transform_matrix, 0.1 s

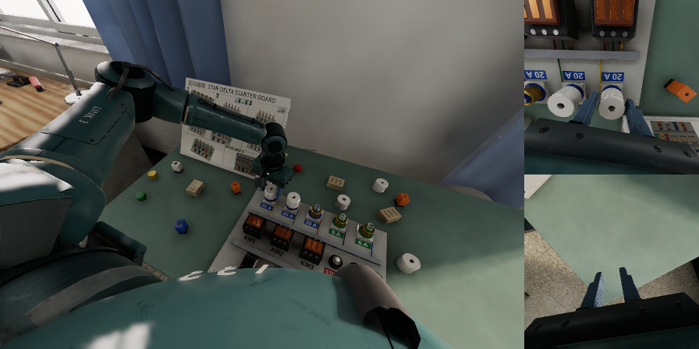R 300 -449 171, 0 1 -100, 94 -34 0, 29. L 464 169 56, 1 -1 -100, 20 98 -1, 48. Base. Head 25 47. Camera 102 33 549, 62 29 -73, 42 -91 0
right matrix: 0.345 0.939 0.001 0.300 0.939 -0.345 0.006 -0.449 0.006 -0.002 -1.000 0.171; gripper: 0.029
left matrix: -0.980 0.200 0.007 0.464 0.200 0.980 -0.011 0.169 -0.009 -0.009 -1.000 0.056; gripper: 0.048
base: 0.000 0.000 0.000
head: 0.435 0.820

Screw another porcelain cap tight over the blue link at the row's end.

right matrix: 0.345 0.939 0.001 0.300 0.939 -0.345 0.006 -0.449 0.006 -0.001 -1.000 0.171
left matrix: -0.948 -0.317 0.008 0.464 -0.317 0.948 -0.008 0.170 -0.005 -0.010 -1.000 0.055
